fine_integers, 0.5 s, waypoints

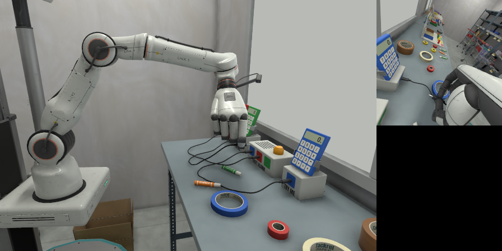R 684 -65 127, 11 -2 -99, -15 -99 1, 0, tips 24 54 153, 27 79 156, 9 64 89, -15 60 79, -31 59 72. Base. Camera 493 -757 401, 4 96 -27, 100 -4 0
68355,-6531,12738,31123,-2287,1673,0,2432,5444,15329,2713,7856,15566,905,6400,8914,-1463,6025,7944,-3121,5921,7212,0,0,0

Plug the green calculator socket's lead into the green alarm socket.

69870,-3143,5271,31368,2162,1909,60,2764,7560,14143,3048,5663,14198,908,6403,8905,-1492,6071,7904,-3046,5888,7284,51,-16,1
